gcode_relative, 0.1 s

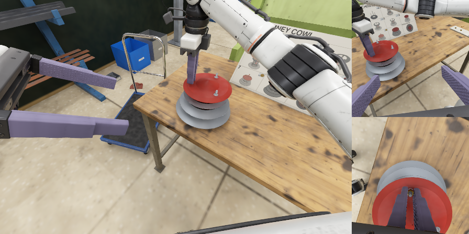R 600 -129 156, -1 -1 -100, 86 -51 0, 12. L 349 79 298, 21 -83 -52, -95 -29 8, 128. Base. Camera 147 -10 475, 64 -8 -76, -13 -99 0

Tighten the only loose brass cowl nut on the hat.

T1 G91 G1 X0.0 Y0.0 Z0.0 A0.1 B0.0 C0.2 S27.1
